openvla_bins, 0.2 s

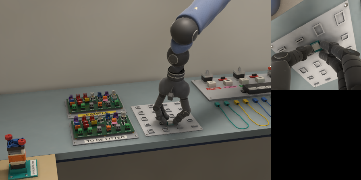R 131 106 1672, -5 85 53, -95 -21 24, 16, tips 0 -20 177, 15 19 178, -15 19 178. Base. Camera 774, -1 -92 -39

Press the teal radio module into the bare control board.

128 128 129 128 128 128 25 128 128 128 128 128 128 128 128 128 128 128 128
